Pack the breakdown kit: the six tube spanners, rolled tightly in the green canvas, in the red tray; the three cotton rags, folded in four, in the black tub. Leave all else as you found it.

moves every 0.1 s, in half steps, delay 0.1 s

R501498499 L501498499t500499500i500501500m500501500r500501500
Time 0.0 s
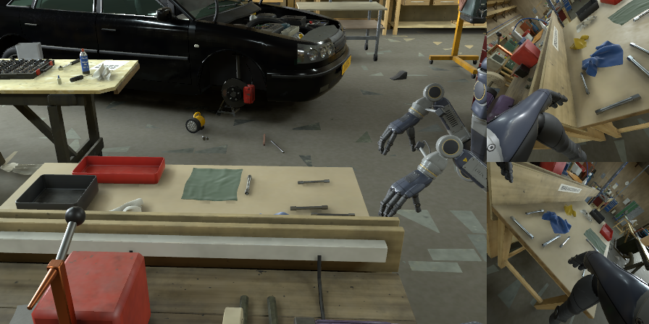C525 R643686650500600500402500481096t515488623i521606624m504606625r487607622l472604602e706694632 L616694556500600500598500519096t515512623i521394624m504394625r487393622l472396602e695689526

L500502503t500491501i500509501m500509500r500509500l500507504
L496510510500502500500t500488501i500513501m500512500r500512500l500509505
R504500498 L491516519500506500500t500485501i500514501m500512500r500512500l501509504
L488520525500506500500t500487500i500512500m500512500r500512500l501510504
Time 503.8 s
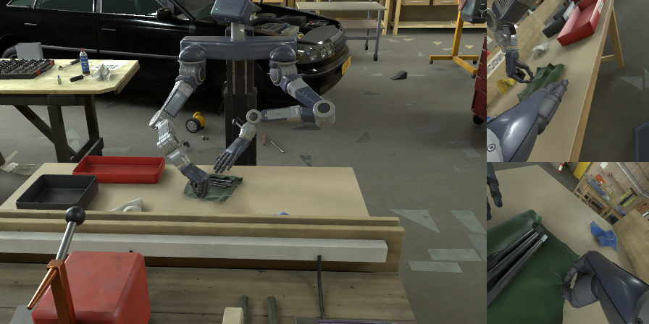C525 R457735658500600500595500470000t516539622i517554622m507544567r490541560l479541554e413688737 L489738726500600500576500566029t555396575i527357597m504346602r482355598l461377585e586677729

R500504503m500500497r500501497l500501498
Ri503482492m500501498
Rt502519492
Ri503481492m500501499l500500499
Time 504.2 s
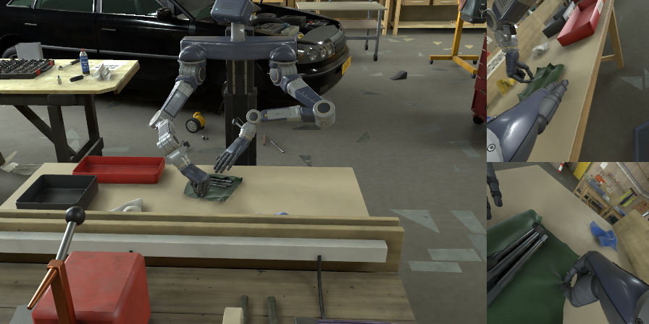C525 R457735658500600500595500470000t517540622i519554623m507545564r490542557l478542552e413688737 L489738726500600500576500566029t555396575i527357597m504346602r482355598l461377585e586677729

Rt501520492i501481491
R502506504
Rt503521491i504480491
Rr499501499
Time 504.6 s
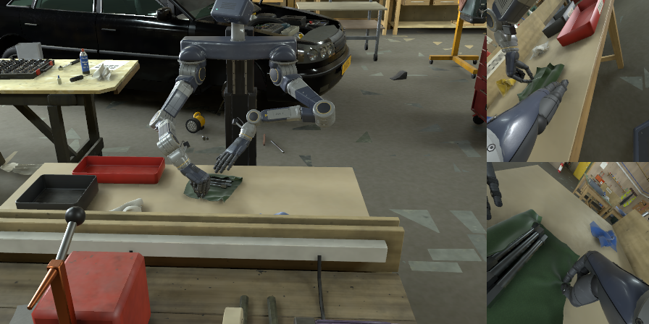C525 R457735658500600500595500470000t515540622i517554623m507545563r490543556l478542551e413688737 L489738726500600500576500566029t555396575i527357597m504346602r482355598l461377585e586677729

Rt503522491i504479490
R500506503i504479490
R500504503
Rt503523490i504478489
R500506503
hold
R500504503
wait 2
R502496504499500501500 L500500503501498501500
R503486506496500502500 L500500506504496504500
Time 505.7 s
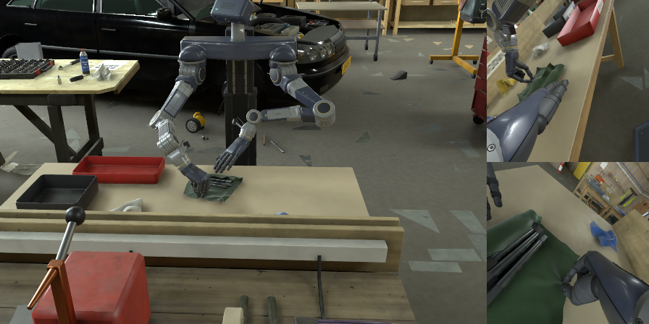C525 R457735658500600500595500470000t515540623i517554624m507545563r489543556l478542551e412688737 L489738726500600501575500566029t555396575i527357597m504346602r482355598l461377585e586678730

R505474510493500502500 L500500508505494507500
R505468513492500503500 L499502510505492507500
R505466515489498503500 L498502509504492504500
R505468518487498505500 L496502504504494504500
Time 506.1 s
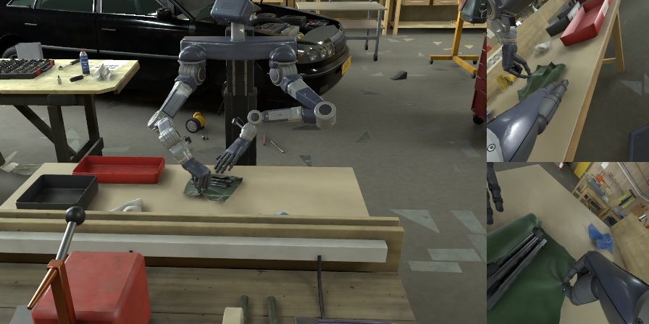C525 R458728660497600492596500471000t515540623i517554624m507545563r489543556l478542551e410690740 L488738728495600505571500570029t555396575i527357597m504346602r482355598l461377585e587680732

R505470521487500505500 L496502502504494504500
R506470520489500503500 L497500503504494504500
R507470522489500503500 L496500504503494503500
R508472527489500503500 L496500504503496503500
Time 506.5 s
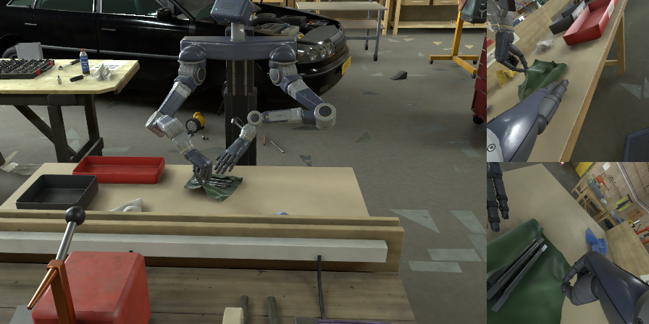C525 R459722664495599484596500471000t515540623i517554624m507545563r489543556l478542551e406692744 L487738728492599507568500573029t555396575i527357597m504346602r482355598l461377585e587683734

R510476528489500503500 L494502503502496504500
R510478528489500503500 L496502502502494504500
R508480529489500503500e488508519 L496502502501494501500
R510482531489500503500 L496500502501494501500
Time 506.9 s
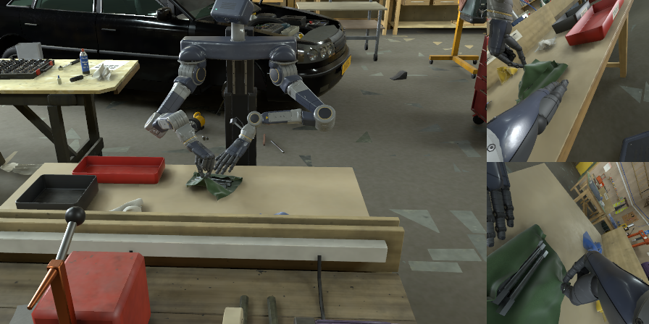C525 R461717669492597475596500471000t515540623i517554624m507545563r489543556l478542551e404695749 L486739728490599508565500576029t555396575i527357597m504346602r482355598l461377585e587685735

R508484532489500503500 L496500502503496503500
R510488534492500503500 L496500502503496503500
R511490535492500503500 L496500502502496504500
R511492535492500503500 L499500501502496504500
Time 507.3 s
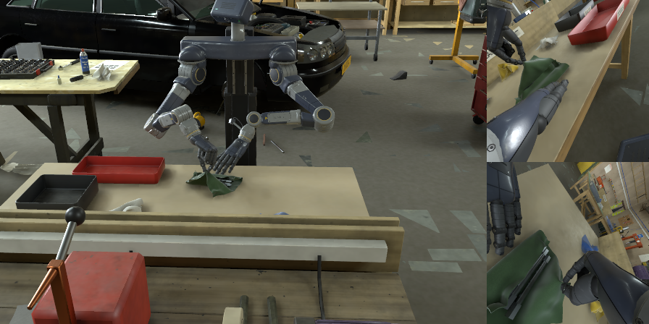C525 R463714676490594468596500470000t515540623i517554624m507545563r489543556l478542551e403699754 L485739728487599510563500578029t555396575i527357597m504346602r482355598l461377585e587686736

R511496535492500503500 L499500501
R510500536492500503500 L497500500
R510500534493500502500 L499500499
R510502531496500502500
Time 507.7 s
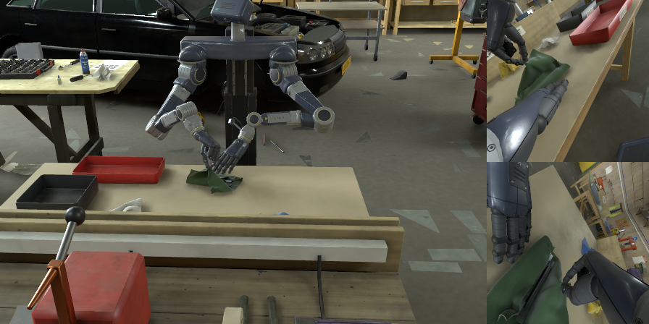C525 R465714683488592462595500470000t515540623i517554624m507545563r489543556l478542551e403703759 L484739728486599511562500578029t555396575i527357597m504346602r482355598l461377585e587687736

R508502524496500502500i504477489 L500500500
R505502515
R503500508 L500498500
Rt503524489
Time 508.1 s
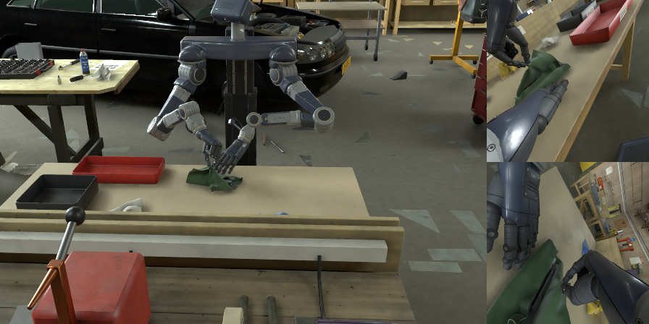C525 R466715686487591460595500470000t516540623i517554624m507545563r489543556l478542551e404705762 L484739727486599511562500578029t555396575i527357597m504346602r482355598l461377585e587687736

hold
Ri504477488 L500500503
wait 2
L500498500e500494494
Le498492493
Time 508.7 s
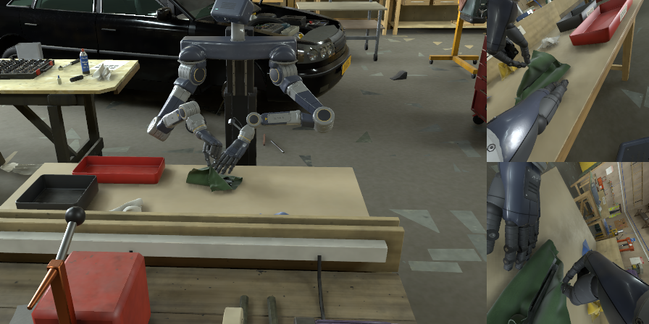C525 R466715686487591460595500470000t515540623i516554624m507545563r489543556l478542551e404705762 L484739727486599510562500578029t555396575i527357597m504346602r482355598l461377585e587686736

L500498497
L498498496
L498498496
L498498496501498501500
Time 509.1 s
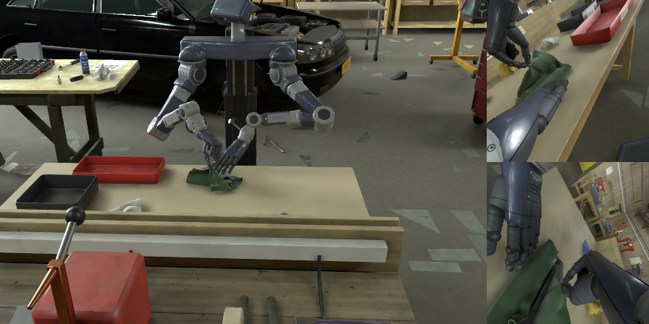C525 R466715686487591460595500470000t515540623i516554624m507545563r489543556l478542551e404705762 L484739726486599510562500578029t555396575i527357597m504346602r482355598l461377585e586686735

L498496496
L498496496500500500500
L498496496
L498496496
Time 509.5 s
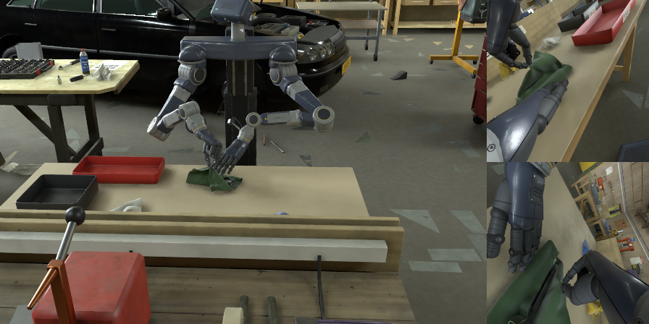C525 R466715686487591460595500470000t515540623i516554624m507545563r489543556l478542551e404705762 L483738725486598511562500579029t555396575i527357597m504346602r482355598l461377585e586685734

L498496496
L500496497
L500496497
L498496496
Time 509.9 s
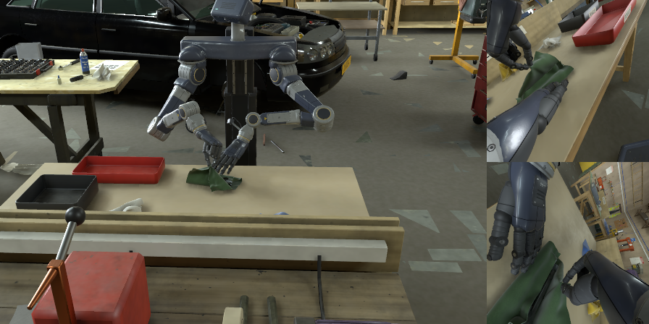C525 R466715686487591460595500470000t515540623i516554624m507545563r489543556l478542551e404705762 L483738724486598511562500579029t555396575i527357597m504347602r482355598l461377585e586685734

hold
L499498499
Lr500500499
hold
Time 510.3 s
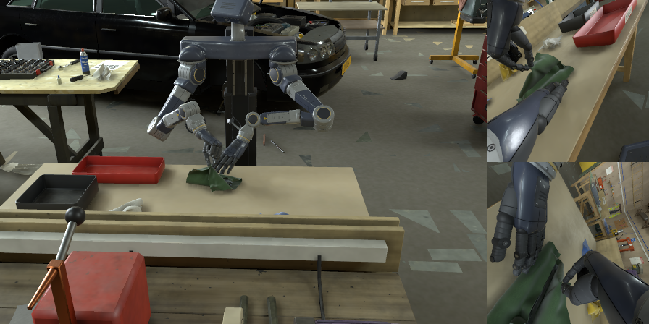C525 R466715686487591460595500470000t515540623i516554624m507545563r489543556l478542551e404705762 L483737723486598511562500579029t555396575i527357597m504347602r482355598l461377585e585684733

hold
hold
hold
L500498500
L500496497
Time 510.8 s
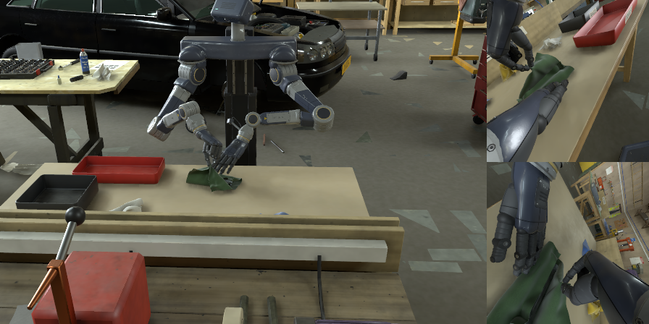C525 R466715686487591460595500470000t515540623i516554624m507545563r489543556l478542551e404705762 L483737723486598511562500579029t555396575i527357597m504347602r482355597l461377585e585684733

L498496496
L498496496
L498496496m500499499
L498498496
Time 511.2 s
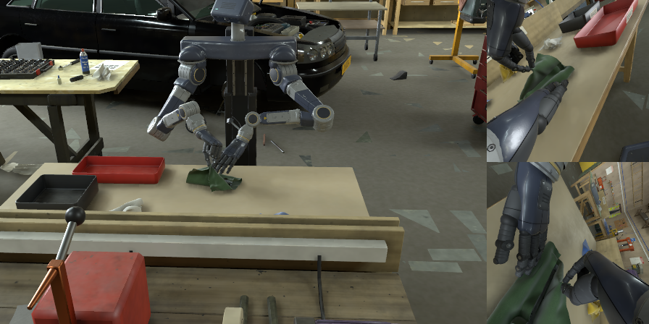C525 R466715686487591460595500470000t515540623i516554624m507545563r489543556l478542551e404705762 L482736722486598511562500579029t555396575i527357597m504347602r482355597l461377585e585684733

L497498494
L498498493
L500498494
L498498496
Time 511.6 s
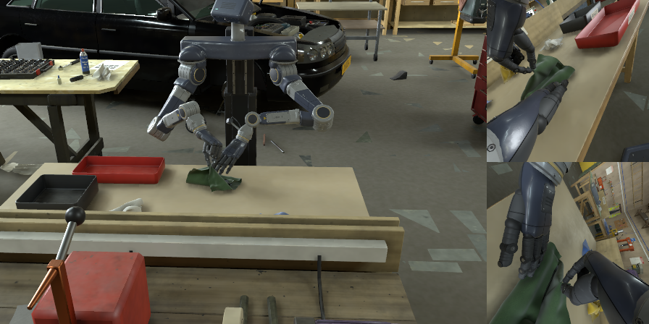C525 R466715686487591460595500470000t515540623i516554624m507545563r489543556l478542551e404705762 L482736720486598511562500579030t555396575i527357597m505346601r483355597l461377585e585683732

L498498496r500500501
L498498496
L498498496m499501501
L498498496
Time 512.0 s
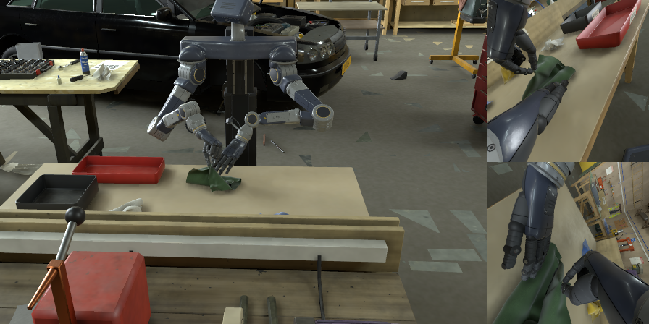C525 R466715686487591460595500470000t515540623i516554624m507545563r489543556l478542551e404705762 L482735719486598510562501579030t555396575i527357597m505346601r483355597l461377585e584683732

hold
L499500499r499500500
L499500499
L500500500
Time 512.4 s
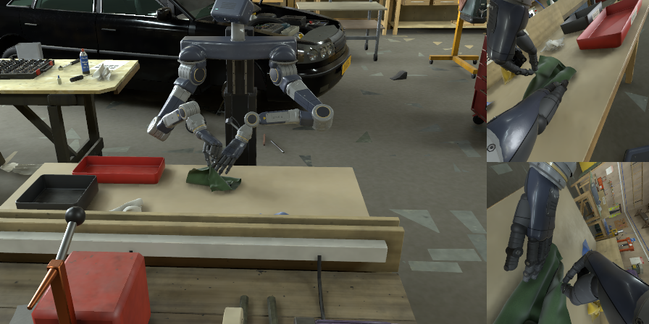C525 R466715686487591460595500470000t515540623i516554624m507545563r489543556l478542551e404705762 L481735718486598510562501579029t555396575i527357597m504346602r482355598l461377585e584683731

hold
hold
L502498504
L503496508
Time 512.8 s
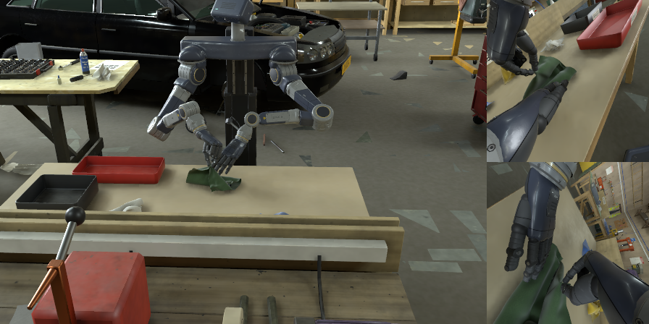C525 R466715686487591460595500470000t515540623i516554624m507545563r489543556l478542551e404705762 L481735719486598510562501579029t555396575i527357597m504347602r482355598l461377585e584683731

L505496515501500499500
L505498518501500499500
L504500520
L505504518e501500501
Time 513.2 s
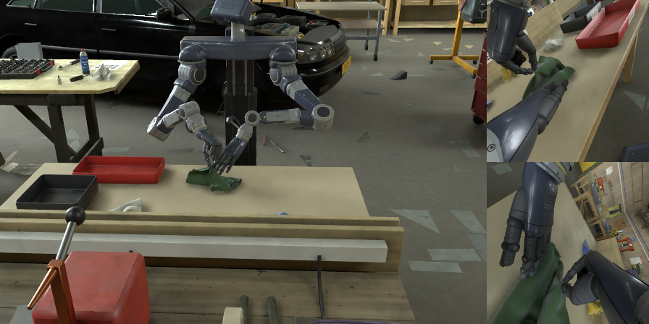C525 R466715686487591460595500470000t515540623i516554624m507545563r489543556l478542551e404705762 L482735722487598511562499579029t555396575i527357597m504347602r482355598l461377585e585683732

L505510515r501500500
L505512513
L502514510
L502514507
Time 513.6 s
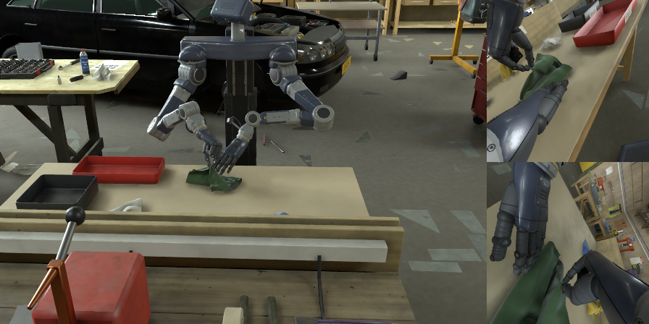C525 R466715686487591460595500470000t515540623i516554624m507545563r489543556l478542551e404705762 L483737724487598511562499579029t555396575i527357597m504347602r483355598l461377585e585684733

L502512504
L500506503
L500502503
hold
